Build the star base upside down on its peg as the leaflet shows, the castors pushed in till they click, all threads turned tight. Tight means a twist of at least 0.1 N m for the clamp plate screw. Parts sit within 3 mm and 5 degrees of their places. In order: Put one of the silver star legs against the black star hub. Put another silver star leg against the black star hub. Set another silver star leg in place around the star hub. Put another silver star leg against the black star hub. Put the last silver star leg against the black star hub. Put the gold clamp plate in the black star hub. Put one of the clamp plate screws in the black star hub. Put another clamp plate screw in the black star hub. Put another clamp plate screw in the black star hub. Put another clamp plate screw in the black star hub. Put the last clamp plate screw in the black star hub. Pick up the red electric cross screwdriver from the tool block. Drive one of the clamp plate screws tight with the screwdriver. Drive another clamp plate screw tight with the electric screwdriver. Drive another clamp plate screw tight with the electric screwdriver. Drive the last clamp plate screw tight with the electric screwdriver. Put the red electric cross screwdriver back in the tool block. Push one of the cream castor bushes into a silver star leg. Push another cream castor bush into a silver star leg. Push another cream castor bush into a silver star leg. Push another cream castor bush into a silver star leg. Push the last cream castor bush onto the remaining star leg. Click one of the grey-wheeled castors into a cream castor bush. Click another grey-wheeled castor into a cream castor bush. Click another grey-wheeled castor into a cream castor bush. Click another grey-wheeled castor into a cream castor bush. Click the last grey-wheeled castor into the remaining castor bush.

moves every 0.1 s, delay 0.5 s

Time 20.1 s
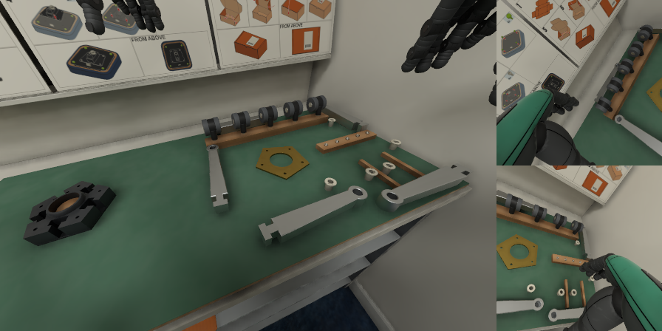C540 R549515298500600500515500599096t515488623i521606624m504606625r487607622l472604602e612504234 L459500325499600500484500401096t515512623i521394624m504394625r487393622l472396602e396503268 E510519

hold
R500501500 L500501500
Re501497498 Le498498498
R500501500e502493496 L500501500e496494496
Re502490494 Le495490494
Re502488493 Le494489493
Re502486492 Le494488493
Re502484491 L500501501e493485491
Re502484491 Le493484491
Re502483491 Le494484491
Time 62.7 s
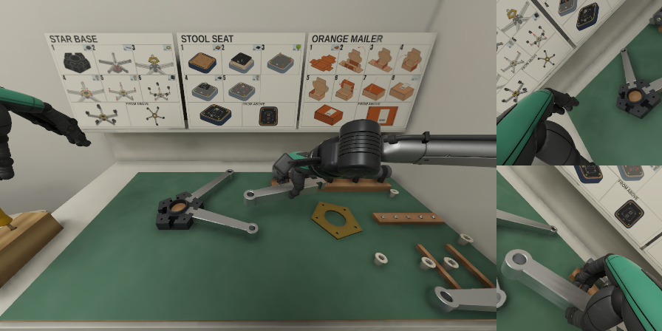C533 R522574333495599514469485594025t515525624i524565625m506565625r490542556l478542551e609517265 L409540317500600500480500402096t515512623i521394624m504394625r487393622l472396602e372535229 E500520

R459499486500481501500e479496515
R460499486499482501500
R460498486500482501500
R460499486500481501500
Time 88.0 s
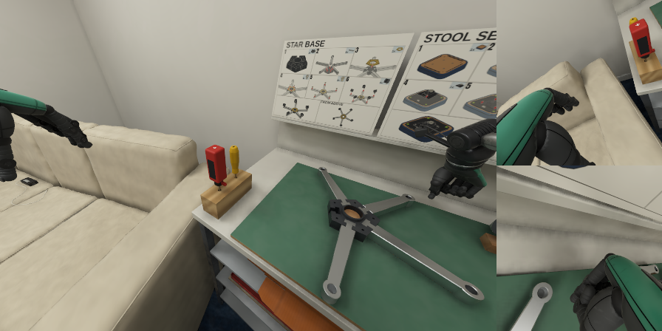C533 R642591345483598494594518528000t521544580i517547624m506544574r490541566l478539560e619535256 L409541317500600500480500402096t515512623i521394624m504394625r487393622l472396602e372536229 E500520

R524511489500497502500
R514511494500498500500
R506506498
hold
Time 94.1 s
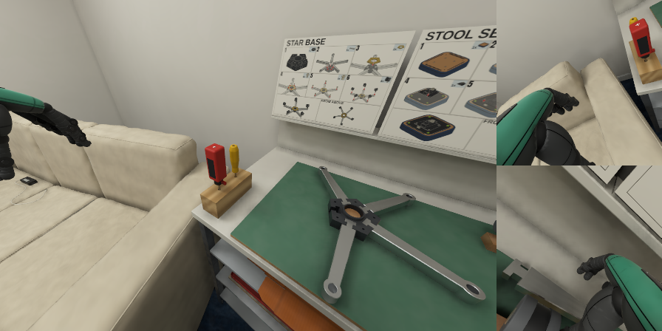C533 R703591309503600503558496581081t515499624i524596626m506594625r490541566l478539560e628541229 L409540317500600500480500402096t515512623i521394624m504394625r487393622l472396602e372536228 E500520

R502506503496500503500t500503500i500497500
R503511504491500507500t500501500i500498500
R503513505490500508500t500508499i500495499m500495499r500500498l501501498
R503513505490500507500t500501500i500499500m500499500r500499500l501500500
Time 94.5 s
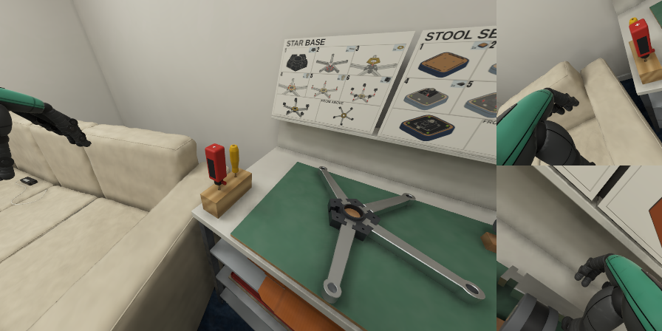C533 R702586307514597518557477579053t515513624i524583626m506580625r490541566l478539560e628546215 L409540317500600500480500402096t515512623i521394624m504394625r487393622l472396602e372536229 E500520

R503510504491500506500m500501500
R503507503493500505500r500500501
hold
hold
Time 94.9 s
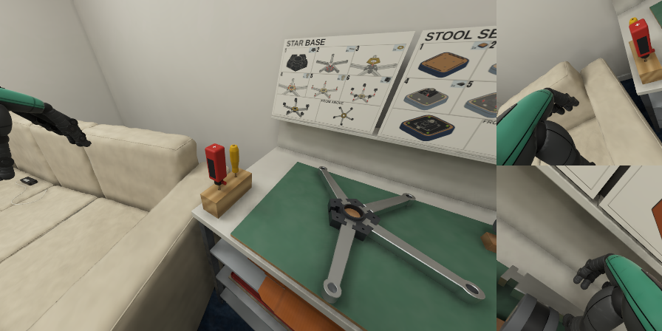C533 R703588308510599514558483580046t515516624i523577625m506576625r490541566l478539560e628545219 L409540317500600500480500402096t515512623i521394624m504394625r487393622l472396602e372536229 E500520

hold
R500500500
hold
R499508501
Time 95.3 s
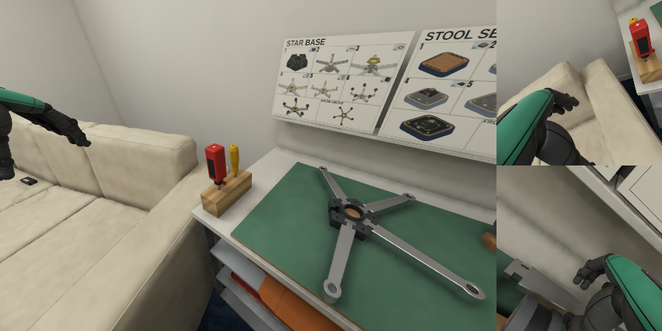C533 R703593309500600501559499581043t515518624i524576625m506576625r490540566l479539560e627541233 L409540317500600500480500402096t515512623i521394624m504394625r487393622l472396602e372536229 E500520

R498516500500501500500
R499518500
R500516500
R500510500
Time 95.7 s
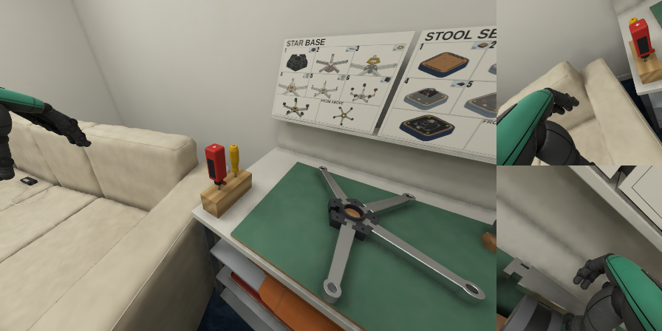C533 R704593309500600500559500581044t515517624i524576625m506576625r490540566l479539560e627541234 L409540317500600500480500402096t515512623i521394624m504394625r487393622l472396602e372536229 E500520

hold
hold
hold
hold
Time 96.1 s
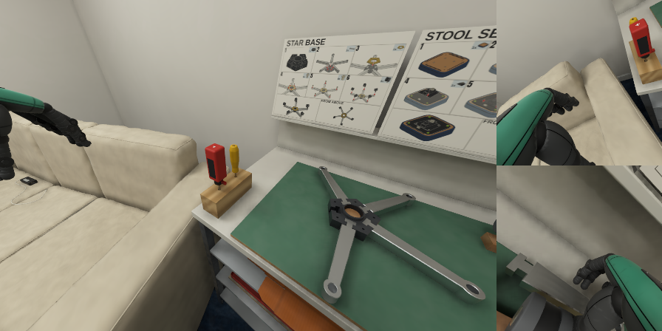C533 R703599310500600500559500580044t515517624i524576625m506576625r490540566l479539560e627541234 L409540317500600500480500402096t515512623i521394624m504394625r487393622l472396602e372536229 E500520

Rt500503500i500498500m500498500
Rt500505500i500495500m500495500
Rt500505500i500495500
Rt500505500i500495500m500495500
Rt500504500i500495500m500495500
Rt500504500i500495500m500495500
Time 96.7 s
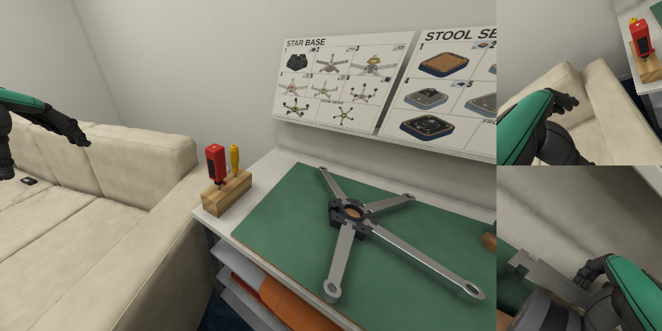C533 R703602310500600500559500580044t515517624i524576625m506576625r490540566l479539560e627542235 L409540317500600500480500402096t515512623i521394624m504394625r487393622l472396602e372536229 E500520

Rt500504500i500495500m500495500
Rt500504500i500499500m501500500
Rt500502499i500498499m500499499
Rt500510497i499494498m500495498r500500498l500500498
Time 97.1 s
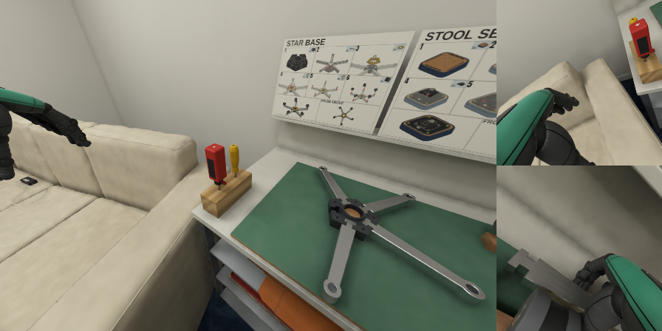C533 R703601310500600500559500580033t515523624i524571625m506571625r490540566l479539560e627542235 L409540317500600500480500402096t515512623i521394624m504394625r487393622l472396602e372536229 E500520

Rt501517495i499489497m499490497r500500497l500500497
Rt502521494i499488497m499489497l501500497
R500498500r500500497l501501497
R500491500r500500497
R499483500l500500498
R499475500m500491496r500500497l500500498
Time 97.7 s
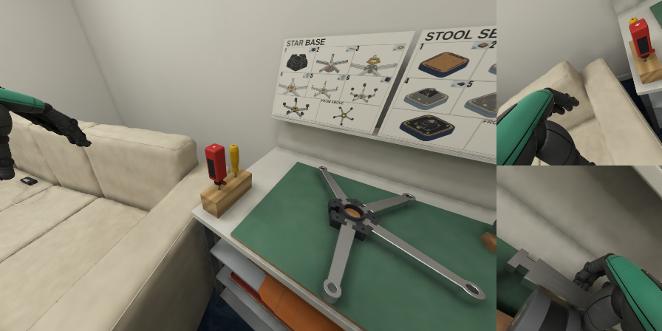C533 R703602310500600500559500580027t515526624i524568625m507568625r490540566l479539559e627542235 L409540317500600500480500402096t515512623i521394624m504394625r487393622l472396602e372536229 E500520

R500470500
R500478500r500501497l500501498
hold
hold
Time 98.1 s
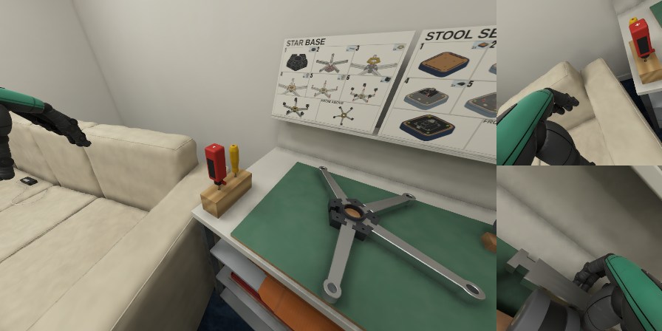C533 R703600310500600500559500580024t515527624i524566625m506566625r490540562l479540556e627542235 L409540317500600500480500402096t515512623i521394624m504394625r487393622l472396602e371536229 E500520

R500499500r500501498l500501498
R499497500
R498489498504500497500
R496479496509500494500r500501499
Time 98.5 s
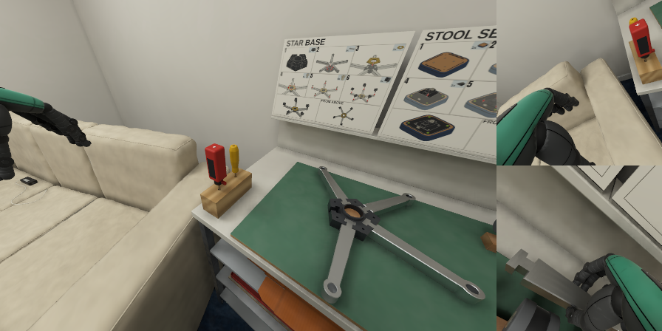C533 R703590310500600501559500580024t515527624i524566625m507566625r490540559l479540553e627540233 L409540317500600500480500402096t515512623i521394624m504394625r487393622l472396602e372536229 E500520

R492470494512498491500
R487466494513495490500
R480472497511490493500
R474480502508485496500
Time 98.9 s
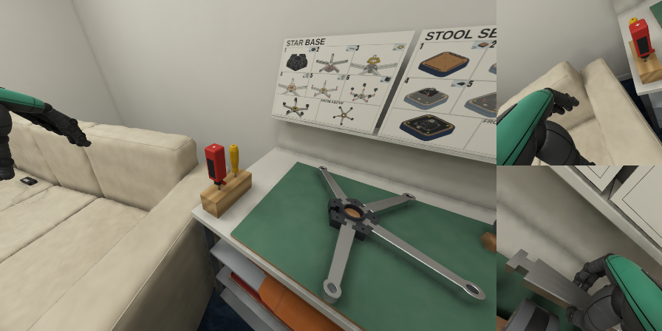C533 R703590310500600500559500580024t515527624i524566625m507566625r490541557l478541551e627540233 L409540317500600500480500402096t515512623i521394624m504394625r487393622l472396602e371536229 E500520

R471490506503482498500
R470496508500481500500
R470499508499481501500e500505502
R470499508498481501500
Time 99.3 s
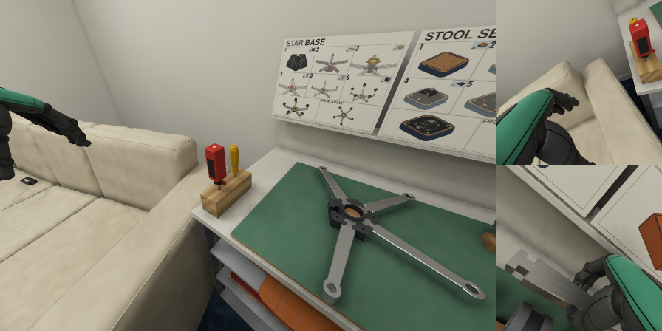C533 R700579308512598516556480581024t515527624i524566625m507566625r490542556l478541551e628545216 L409540317500600500480500402096t515512623i521394624m504394625r487393622l472396602e371536229 E500520

R471499508498481501500
R470500509498480501500
R470499508499480500500
R470499508499481500500
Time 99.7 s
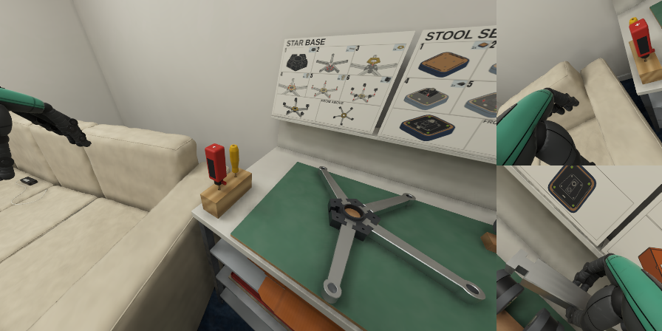C533 R688574310511596525534473590024t515527624i524566625m507566625r490542556l478541551e627548209 L409540317500600500480500402096t515512623i521394624m504394625r487393622l472396602e372536229 E500520

R471499508498481501500
R471499508498481501500
R470498509499481500500
R470499508499481500500
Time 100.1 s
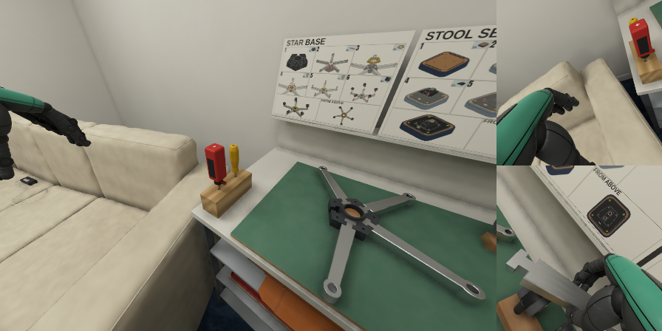C533 R676574314503597525507475597024t515527624i524566625m507566625r490542556l478541551e627548211 L409540317500600500480500402096t515512623i521394624m504394625r487393622l472396602e372535229 E500520

R470499508498481500500
R471499508498482500500
R471499508499482500500
R471499508499481500500
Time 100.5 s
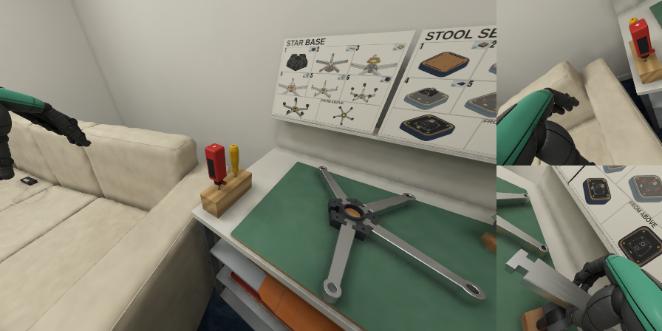C533 R663574317497597522480477595024t515527624i524566625m507566625r490542556l478541551e628547214 L409540317500600500480500402096t515512623i521394624m504394625r487393622l472396602e372535229 E500520

R470498508499481499500
R470498508499481499500t503521493i498490497r499501500
R470499508499481499500
R471499508499482499500
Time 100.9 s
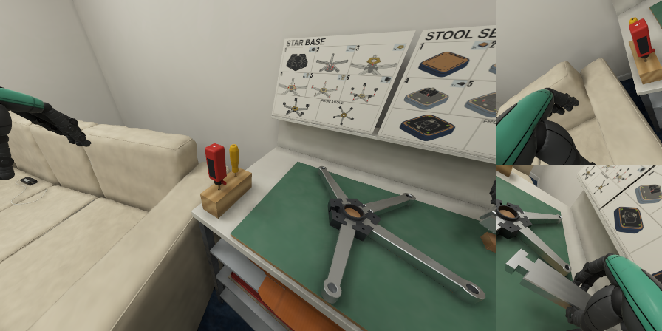C533 R649574320492598519454480586024t515527624i524566625m507566625r490542556l478541551e628544220 L409540317500600500480500402096t515512623i521394624m504394625r487393622l472396602e372535229 E500520

R471499508499482499500
R470499508499481499500
R470498508499481499500e496490522
R470498508499482499500e495489522
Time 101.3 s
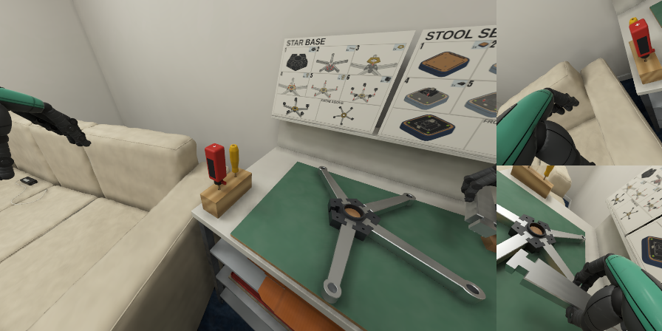C533 R636574324489598515431482570024t515527624i524566625m507566625r490542556l478541551e628541227 L409540317500600500480500402096t515512623i521394624m504394625r487393622l472396602e372535229 E500520

R471498508500482499500e494489523
R470499508500481499500
R470499508500481499500
R470499508500482498500
